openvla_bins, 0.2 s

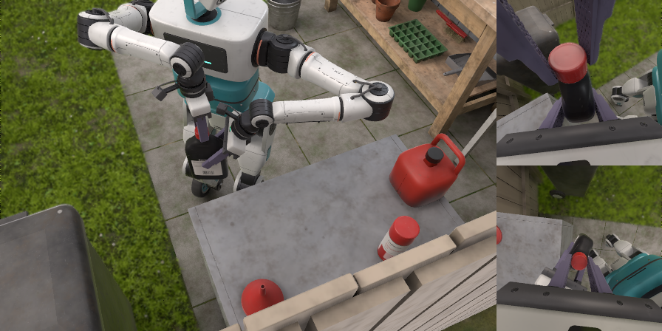R -130 -96 1138, 3 55 84, -34 -78 52, 38. L -122 -29 1240, -60 41 68, 4 -84 54, 55. Camera 1121, -2 -55 -83

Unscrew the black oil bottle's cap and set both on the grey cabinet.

128 128 127 128 116 110 56 128 128 128 128 128 128 89
